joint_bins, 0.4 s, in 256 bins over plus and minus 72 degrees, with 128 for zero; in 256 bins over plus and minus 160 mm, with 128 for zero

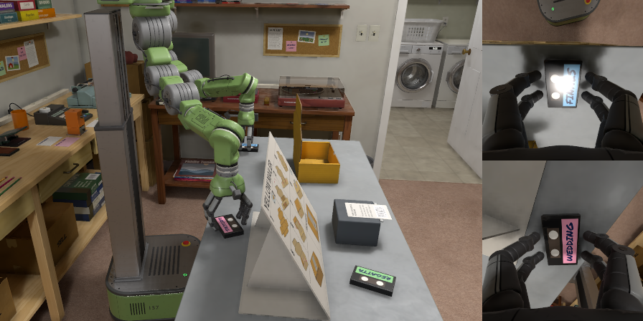R joints 66 27 42 22 36 -110 134, 306 -706 905, 0 0 -100, -97 -26 0, 66, tips 19 -42 147, 18 40 147, -18 39 146, -18 -41 147. L joints -41 0 53 49 46 -128 -15, 428 -111 905, 0 0 -100, 22 98 0, 68, tips 19 42 146, 18 -41 147, -18 -41 146, -18 41 147. Torso joints 780. Base. Camera 234 -1693 1522, 10 91 -40, 99 -11 1

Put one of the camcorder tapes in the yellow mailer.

128 129 126 128 127 130 127 128 128 123 129 128 137 130 128 138 130 128 120 130 128 128 126 128 126 131 126 115 128 125 128 128 132 128 128 132 128 128 124 128 128 128 128 128
